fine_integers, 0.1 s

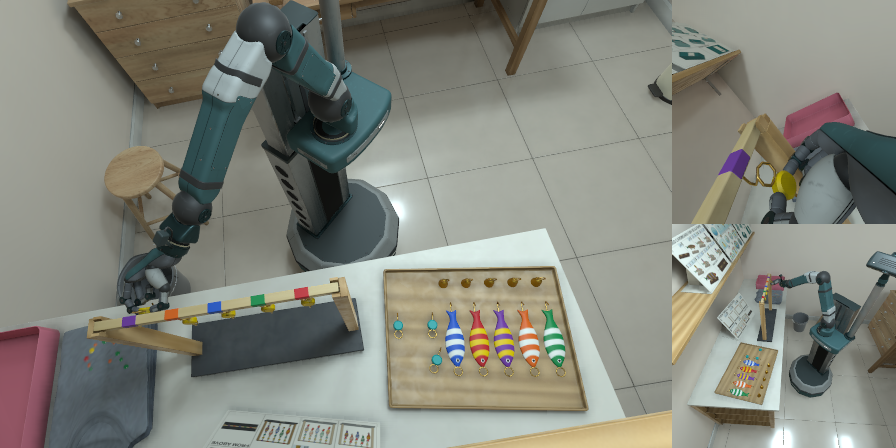R 127 -671 1188, 64 -70 -33, -77 -61 -19, 13, tips 17 28 106, 17 66 108, 6 45 63. Base. Camera 566 -494 1908, -32 26 -91, 79 61 -10
12674,-67066,118783,19972,-11444,15621,1261,1701,2755,10645,1739,6552,10777,639,4480,6286,0,0,0

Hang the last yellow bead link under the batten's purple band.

13318,-67534,118567,20041,-11376,15667,0,1666,2953,10541,1858,6017,10537,640,4482,6277,2,0,-4
